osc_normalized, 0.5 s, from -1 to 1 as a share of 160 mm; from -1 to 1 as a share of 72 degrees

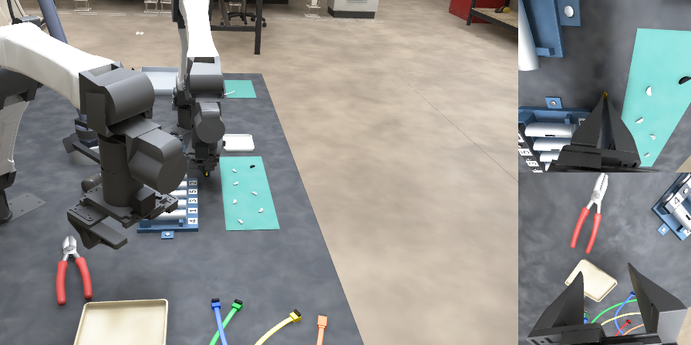R 400 -297 121, -9 4 -99, 1 100 4, 75. L 287 99 12, -1 0 -100, 86 51 0, 5. Camera 926 -707 588, -46 74 -49, 84 55 5

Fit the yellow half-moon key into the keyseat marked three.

[-0.021, 0.191, 0.059, 0.035, -0.065, 0.268, 0.70, 0.025, -0.082, 0.294, -0.053, 0.052, 0.050, 1.00]
